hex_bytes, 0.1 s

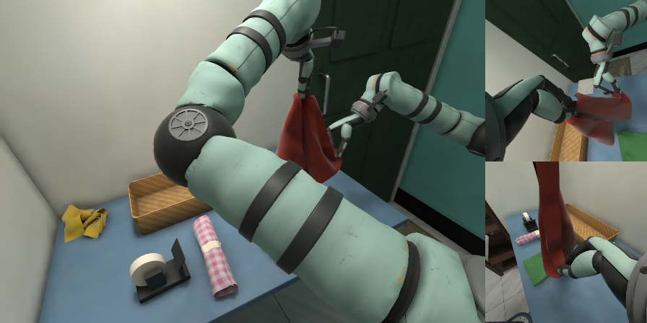R 214 375 558, -20 74 -65, -86 19 48, 0, tips 12 36 105, 17 43 106, 3 38 105. L 120 202 556, 0 100 0, -35 0 -94, 0, tips 13 -28 104, 18 -39 104, 4 -41 104. Base. Camera 1370, -5 56 83, 100 8 0

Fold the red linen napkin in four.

7D67A17C57EB7AA7F8FFF80080080080080080080080080081C7F780F7FF8057E9FFF800800800800800800800800800800800800
